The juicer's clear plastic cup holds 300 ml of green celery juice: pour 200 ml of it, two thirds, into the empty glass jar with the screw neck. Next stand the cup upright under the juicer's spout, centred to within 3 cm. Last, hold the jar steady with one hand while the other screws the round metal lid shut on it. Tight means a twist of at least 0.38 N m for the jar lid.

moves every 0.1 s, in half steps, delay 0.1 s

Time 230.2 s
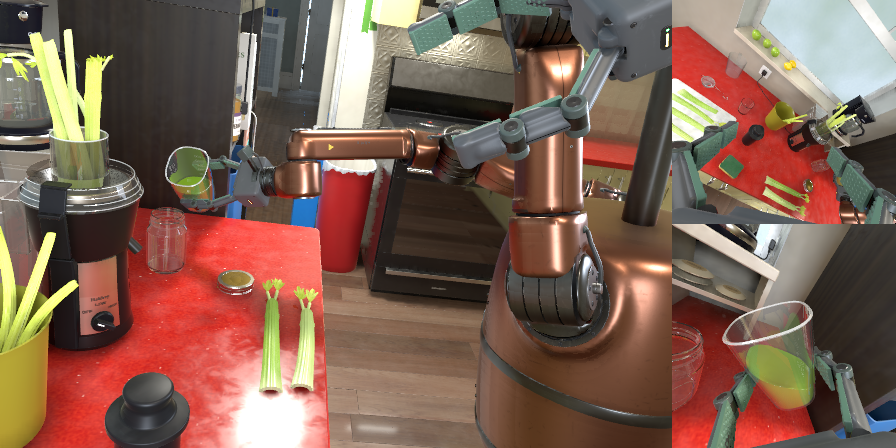C523 R437606534410528534507432573085e579569532 L521513357417555509483460590138e570491436

R499498497
hold
hold
hold
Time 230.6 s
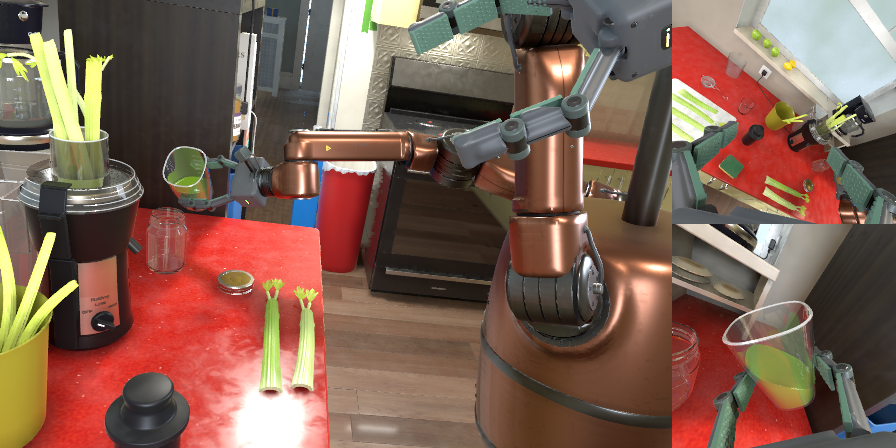C523 R436606534410527535507431572085e579570531 L522513357417555509483460590138e570491436

hold
hold
R503496499
R503494499
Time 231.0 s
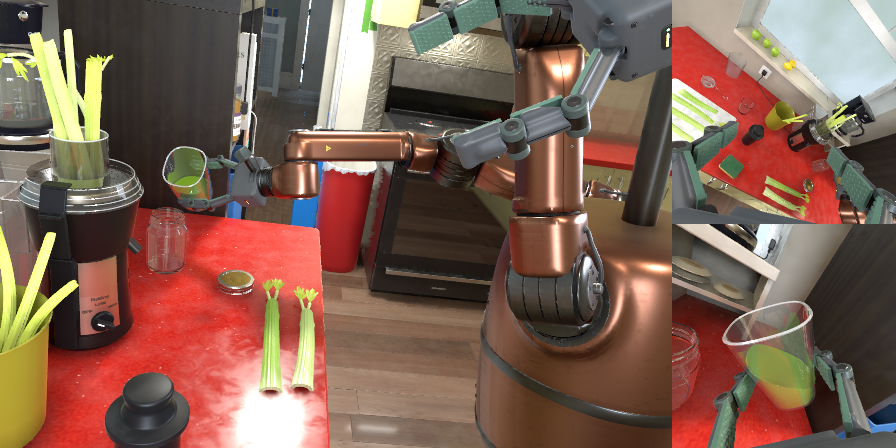C523 R436606534410527535507431572085e579570531 L522513357417555509483460590138e570491436

hold
hold
hold
hold
